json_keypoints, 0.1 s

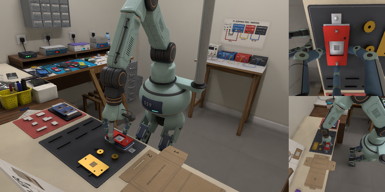R 450 91 33, -1 2 -100, 86 -51 -1, 58, tips 0 -39 146, 33 19 146, -30 17 146. Base. Camera 929 559 514, -75 -52 -41, -59 80 6
{"arm": {"points": [450.8, 88.4, 152.5, 416.5, 110.3, 33.1, 483.7, 70.9, 32.0], "thumb": [0.0, -38.6, 146.5], "index": [33.1, 18.5, 146.2], "middle": [-30.1, 16.6, 146.4]}, "base": [0.0, 0.0, 0.000]}

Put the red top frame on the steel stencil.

{"arm": {"points": [450.7, 88.4, 151.3, 413.6, 112.0, 31.9, 486.4, 69.2, 30.7], "thumb": [0.0, -42.6, 146.5], "index": [37.1, 20.5, 146.2], "middle": [-33.1, 18.6, 146.4]}, "base": [-0.1, -0.2, 0.000]}
